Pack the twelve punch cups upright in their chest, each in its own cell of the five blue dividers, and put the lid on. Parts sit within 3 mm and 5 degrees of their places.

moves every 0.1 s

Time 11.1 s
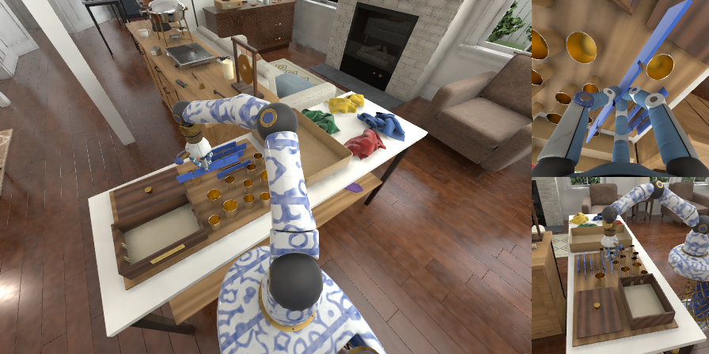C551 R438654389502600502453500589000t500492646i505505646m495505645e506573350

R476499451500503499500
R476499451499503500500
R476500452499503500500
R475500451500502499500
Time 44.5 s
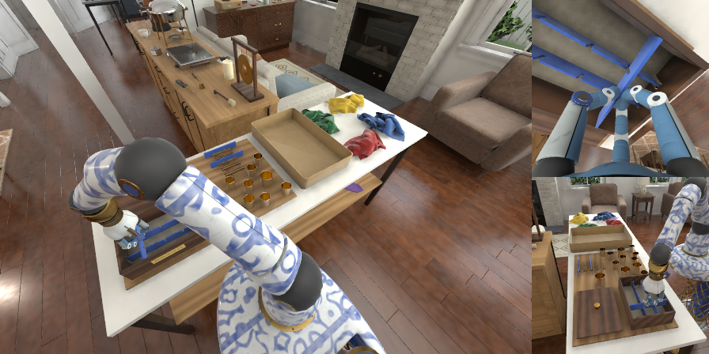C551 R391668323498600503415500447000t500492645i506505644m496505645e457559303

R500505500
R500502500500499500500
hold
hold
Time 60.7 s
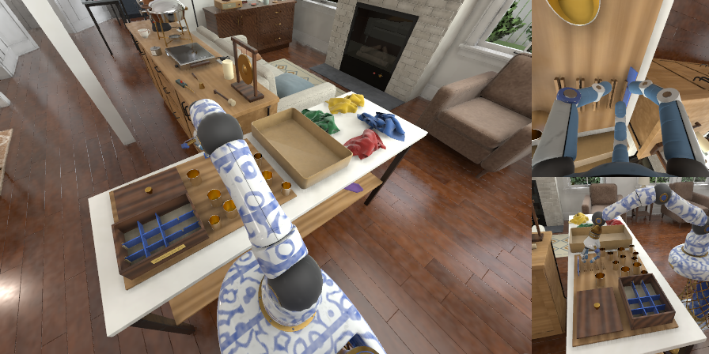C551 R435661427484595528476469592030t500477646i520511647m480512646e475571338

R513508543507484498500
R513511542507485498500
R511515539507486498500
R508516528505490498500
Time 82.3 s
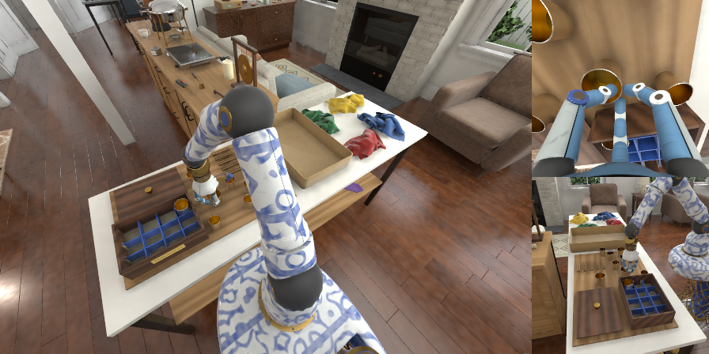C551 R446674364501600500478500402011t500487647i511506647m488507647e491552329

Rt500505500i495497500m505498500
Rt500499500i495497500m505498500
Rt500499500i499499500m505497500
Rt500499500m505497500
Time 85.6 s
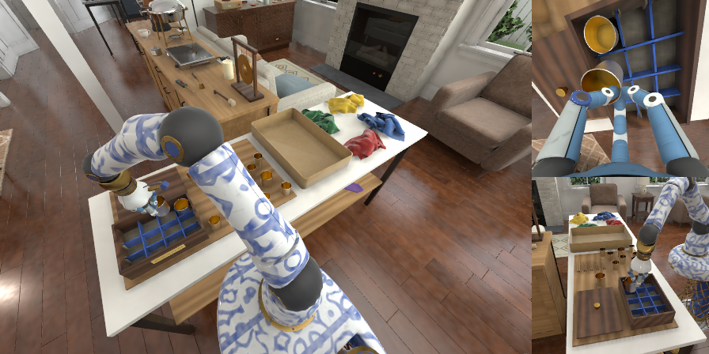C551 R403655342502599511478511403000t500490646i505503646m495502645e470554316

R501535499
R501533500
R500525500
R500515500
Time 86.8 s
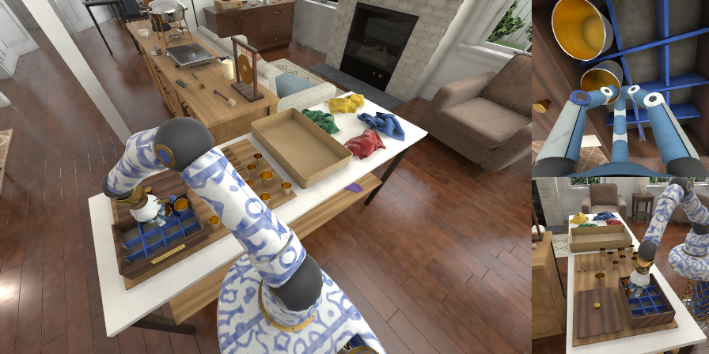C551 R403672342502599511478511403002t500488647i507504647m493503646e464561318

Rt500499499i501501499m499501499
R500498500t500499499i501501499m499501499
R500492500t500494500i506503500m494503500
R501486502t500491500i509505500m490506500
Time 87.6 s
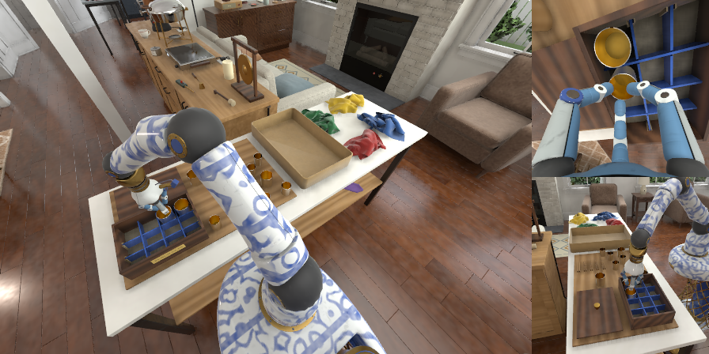C551 R406661353502600509477509403023t500480646i517510646m483509646e470558321

R516498549496500500500
R516499549497500501500
R515500549497500501500
R515502548
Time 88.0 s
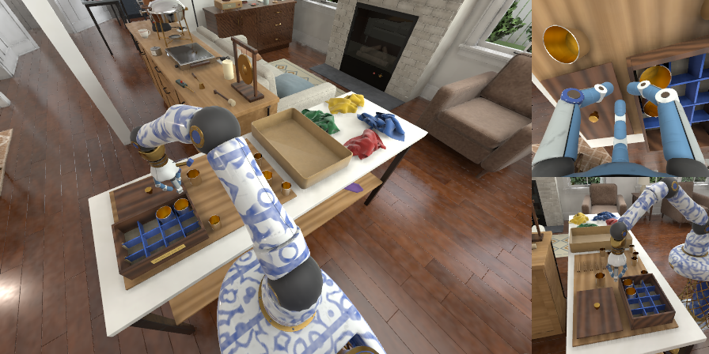C551 R413661374501600503477503403024t500480647i517510646m483509646e475564332

R515506546498500500500
R514508542498500501500
R510510531498500501500
R506511519
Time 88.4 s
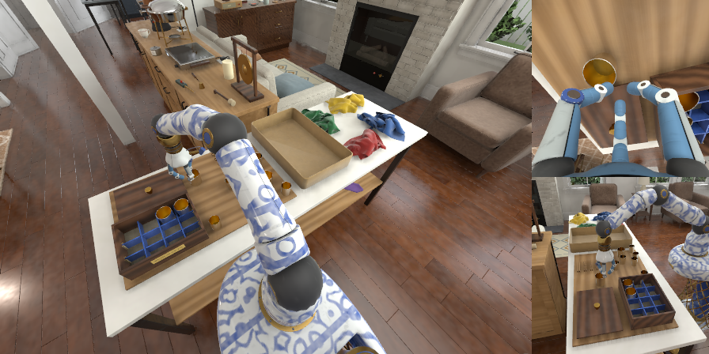C551 R418665390500600500478500403024t500480647i517510646m483509646e477573341

R503509509
R501506503
hold
R500500500
hold
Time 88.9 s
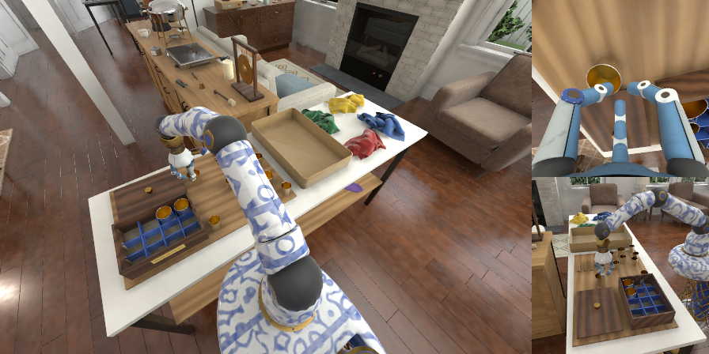C551 R419667392500600500478500403024t500480647i517510646m483509646e477576342

hold
hold
R499506500t500506500i497498501m504498501
R499513500
R499515500t500506500i496498500m504498500
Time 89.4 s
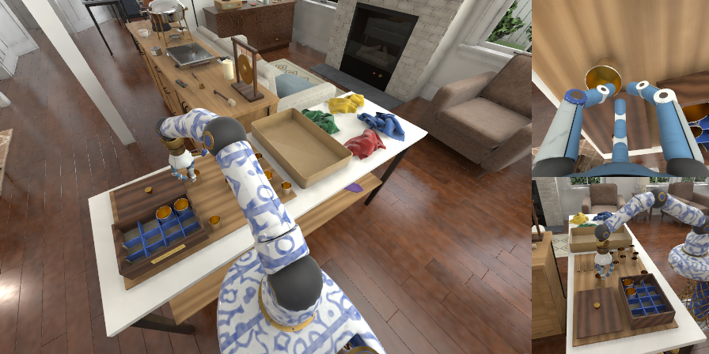C551 R419670392500600500477500403018t500484647i516509647m485508647e476577343

R500512500t500506500i495497500m506497500
R500507500t500505500i495497500
Rt500506500i495498500m505497500
Rt500500499i495497499m506497499
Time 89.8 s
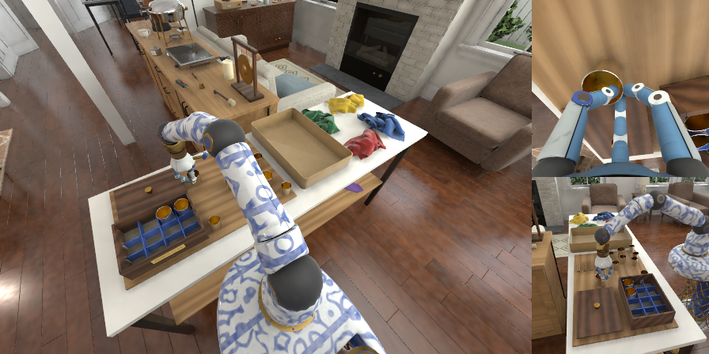C551 R419674392500600500477500403006t500490647i511506647m490506648e476579343

Rt500499499i494497499m501499499
Rt500507496i494496496m507495495
Rt500518492i486491490m517490489
R500499500t500525486i478486482m525485480
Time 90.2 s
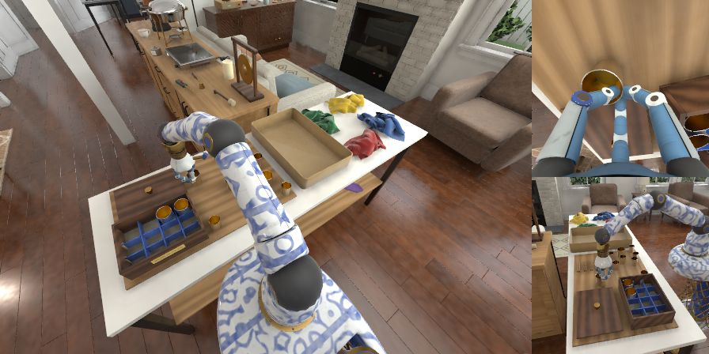C551 R419674392500600500477500403001t500491646i506504646m493505646e476579343

R500497500t500524485i477485480m526483478
R500491500i477484480m525482478
R500483499m526483477
R497471493m526483478
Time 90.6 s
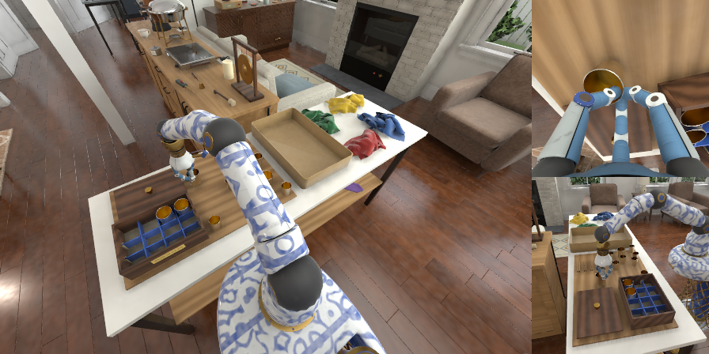C551 R419670391500600500478500403000t500492646i505505645m494506646e476577343

R493461486
R487462474501500499500
R482469465502500499500i476485479
R479478458502500499500
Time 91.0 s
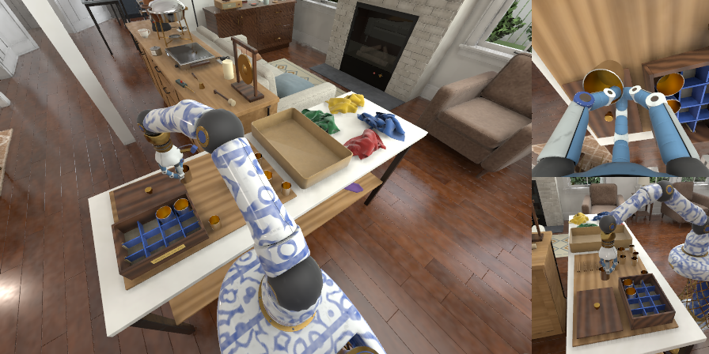C551 R413655381501600502477502403000t500493646i505505645m495506646e476567335

R478486455502500499500
R477493454502500500500
R476497453502500500500
R476498452502500499500
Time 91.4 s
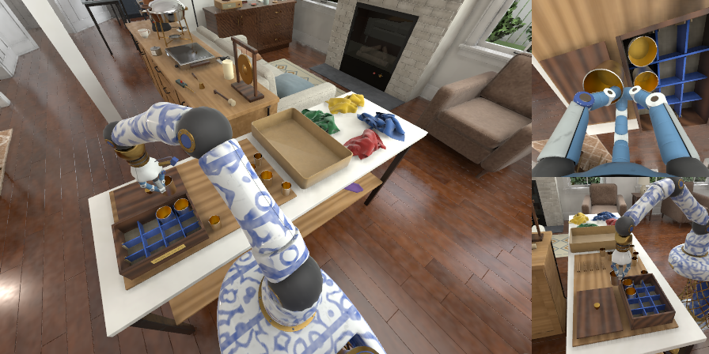C551 R403651361501600506477506403000t500493646i505505645m495506646e471560325

R476499452502500499500
R477500453
R479501458502500500500
R483501466
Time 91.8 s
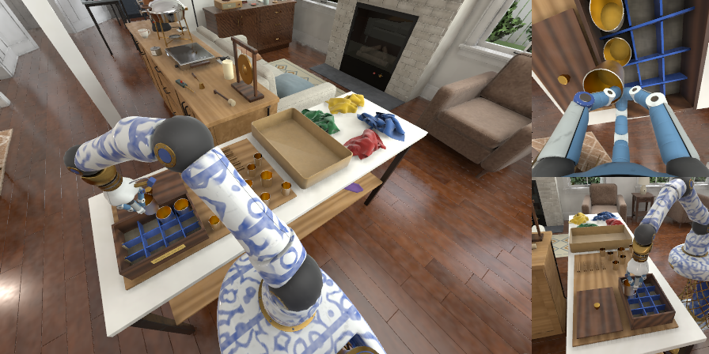C551 R392651341502600509477509403000t500493646i505505645m495506646e464559316

R488501476
R494501487500500500500
R497501494
R499500498
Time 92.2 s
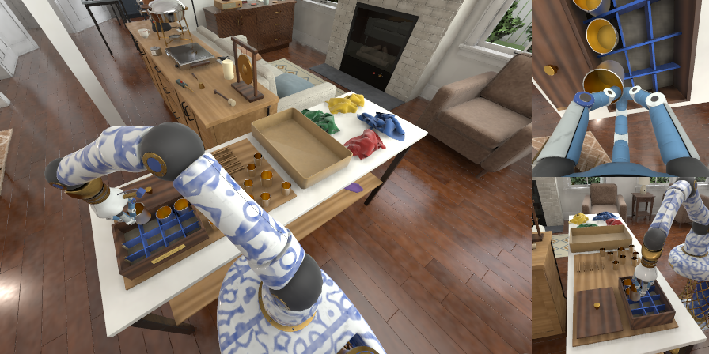C551 R389652334502599510477510403000t500493646i505505645m495506646e462560313

hold
hold
hold
hold
R500507501
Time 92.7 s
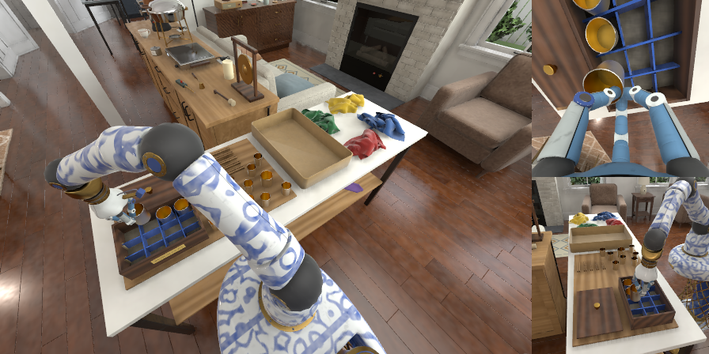C551 R389652334502600510477510403000t500493646i505505645m495506646e461560313

R500516502
R499527501
R500535500
R500533500
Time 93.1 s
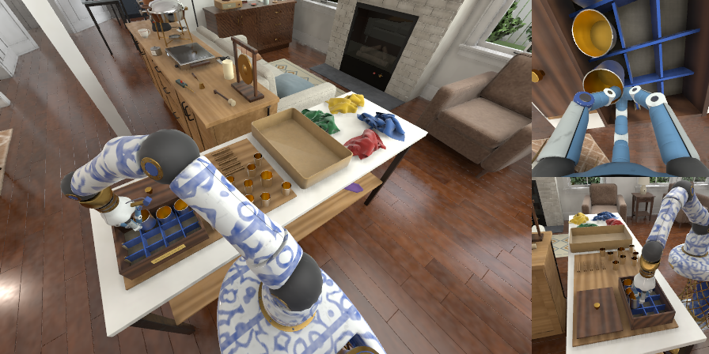C551 R389665334503600509477510403000t500493646i505505645m495506646e458564315

R500525500
R501514500
R501506500
R500502500
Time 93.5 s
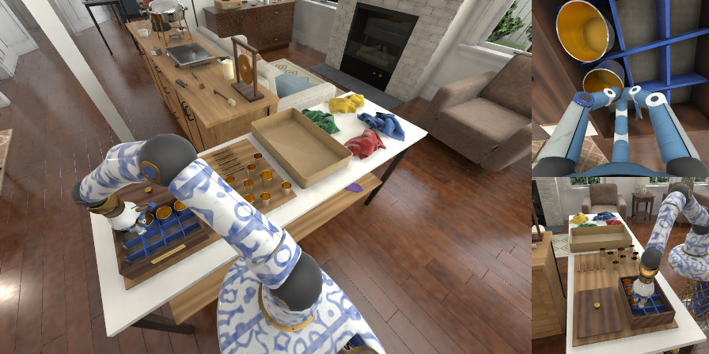C551 R389671334502600510477510403000t500493646i505505645m495506646e456567316

hold
hold
hold
R500500499t500512493i487491491m514491490
Rt500501500i499500500m501500500
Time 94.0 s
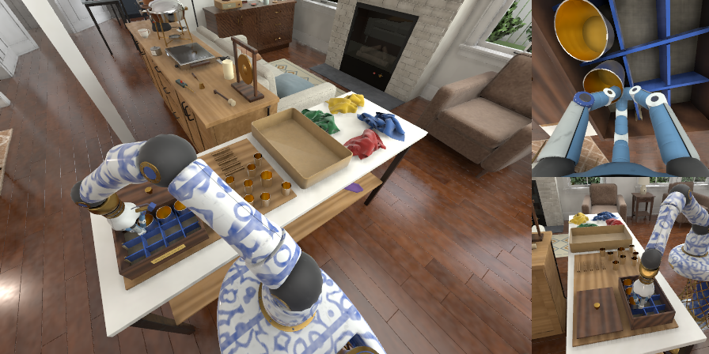C551 R388671334502600510477510403000t500492646i505505645m494506646e456567316

Rt500499500i501500500m499500500
Rt500499500i501501500m499500500
R500499500499500500500t500499499i501500499m499500499
R500498500t500498499i502501499m498501499
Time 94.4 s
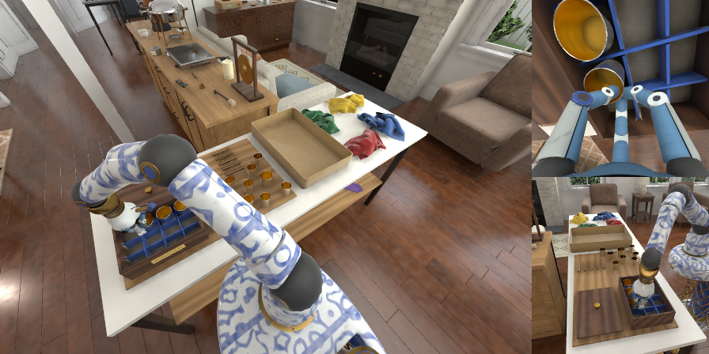C551 R388671334502600509477509403004t500490647i507507646m492507646e456568316

R501493500t500491499i509504500m493503500
R501485501t500491500i512505501m492503501
R506475503500501500500i508503501
R514470507i503501501m496501500
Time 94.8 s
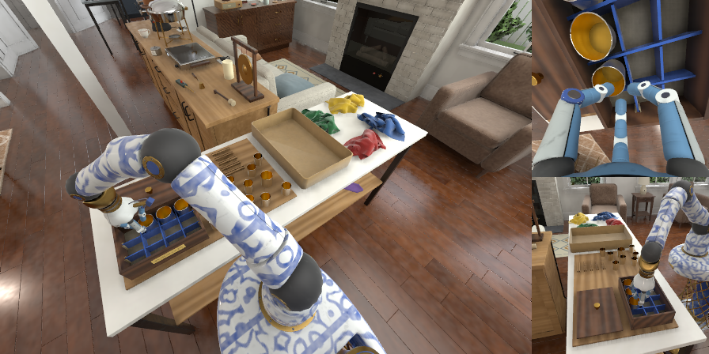C551 R390663335502600509477509403022t500481646i517511646m485510647e459564315

R528479515500503500500
R541490522499505500500
R546496525499505501500m499500500
R547497525499504501500
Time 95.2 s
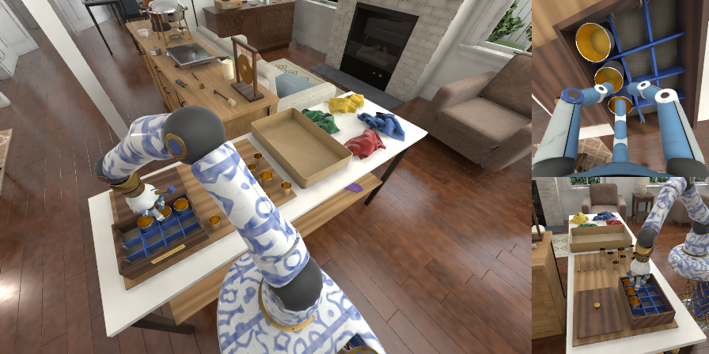C551 R408659344501600508470508405023t500480646i517511647m483510646e471554317

R547498524498504500500
R547499525498505499500
R547499525499505500500
R547499525499505500500
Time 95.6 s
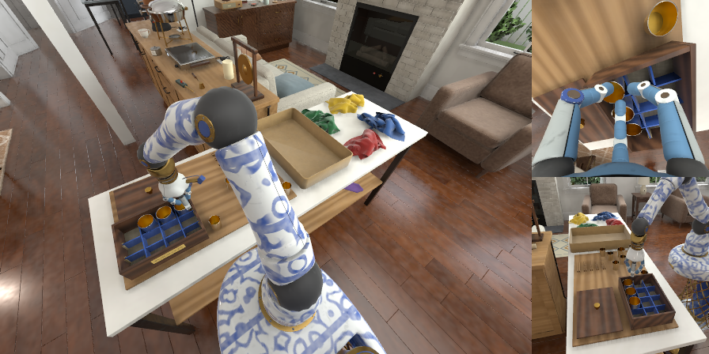C551 R429658355501600506464506407023t500480646i517511647m483510646e484548319

R546499524499505500500
R546500525499505500500
R547500525499505500500
R547500525499504500500
